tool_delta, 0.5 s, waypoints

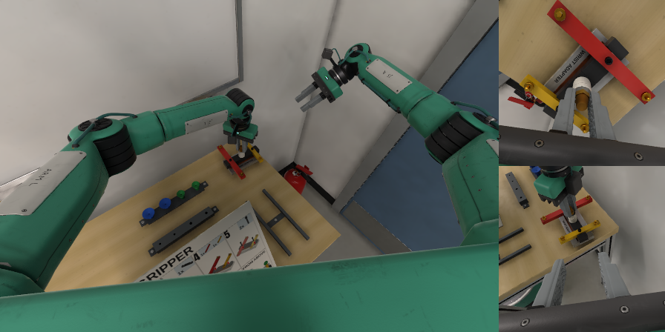R 180 513 619, -75 64 -19, -25 -1 97, 40. L -31 656 538, 0 100 0, -91 0 41, 16. Base. Camera 742, 0 82 57, 100 0 0

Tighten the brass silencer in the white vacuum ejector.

R500500500500500500500 L500500499500500492508 B500500500
